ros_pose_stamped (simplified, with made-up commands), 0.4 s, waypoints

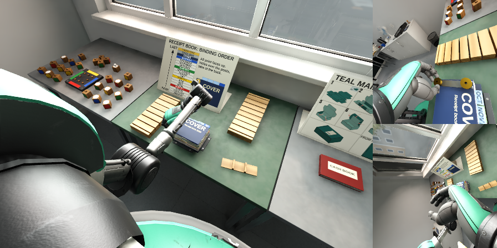R 424 -122 1338, -29 92 26, 70 38 -60, 19, tips 15 30 124, 24 64 125, 6 64 125, -10 40 66, -22 39 59. L 441 339 846, 0 0 -100, 52 -85 0, 15, tips 15 -37 121, 25 -69 125, 6 -67 124, -10 -40 63, -21 -39 57. Base. Head 32 50. Camera 71 41 1442, 53 34 -78, 53 -85 -1
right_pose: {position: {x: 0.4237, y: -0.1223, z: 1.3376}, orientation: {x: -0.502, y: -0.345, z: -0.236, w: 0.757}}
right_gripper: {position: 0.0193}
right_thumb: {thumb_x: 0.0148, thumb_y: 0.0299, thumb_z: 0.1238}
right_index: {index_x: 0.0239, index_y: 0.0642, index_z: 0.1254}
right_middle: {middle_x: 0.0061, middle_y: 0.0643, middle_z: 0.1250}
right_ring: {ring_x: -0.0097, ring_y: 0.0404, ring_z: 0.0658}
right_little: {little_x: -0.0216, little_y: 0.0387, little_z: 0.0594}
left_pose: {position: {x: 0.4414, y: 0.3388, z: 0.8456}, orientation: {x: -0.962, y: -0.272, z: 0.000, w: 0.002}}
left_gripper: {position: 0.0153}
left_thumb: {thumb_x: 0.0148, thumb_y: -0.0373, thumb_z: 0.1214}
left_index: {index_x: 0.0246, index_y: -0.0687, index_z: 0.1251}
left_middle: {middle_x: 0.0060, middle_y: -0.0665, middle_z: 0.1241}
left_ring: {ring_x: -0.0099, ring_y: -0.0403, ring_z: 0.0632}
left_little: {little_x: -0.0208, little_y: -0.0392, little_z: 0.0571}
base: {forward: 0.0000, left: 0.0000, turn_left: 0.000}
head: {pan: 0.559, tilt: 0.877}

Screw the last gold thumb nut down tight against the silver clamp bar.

right_pose: {position: {x: 0.4240, y: -0.1228, z: 1.3375}, orientation: {x: -0.502, y: -0.345, z: -0.236, w: 0.757}}
right_gripper: {position: 0.0190}
right_thumb: {thumb_x: 0.0150, thumb_y: 0.0302, thumb_z: 0.1239}
right_index: {index_x: 0.0238, index_y: 0.0640, index_z: 0.1254}
right_middle: {middle_x: 0.0061, middle_y: 0.0641, middle_z: 0.1250}
right_little: {little_x: -0.0213, little_y: 0.0387, little_z: 0.0593}
left_pose: {position: {x: 0.4395, y: 0.3460, z: 0.8428}, orientation: {x: -0.999, y: 0.038, z: 0.001, w: 0.000}}
left_gripper: {position: 0.0000}
left_thumb: {thumb_x: 0.0177, thumb_y: -0.0577, thumb_z: 0.1136}
left_index: {index_x: 0.0213, index_y: -0.0526, index_z: 0.1211}
left_middle: {middle_x: 0.0060, middle_y: -0.0535, middle_z: 0.1191}
left_ring: {ring_x: -0.0098, ring_y: -0.0402, ring_z: 0.0584}
left_little: {little_x: -0.0205, little_y: -0.0392, little_z: 0.0535}
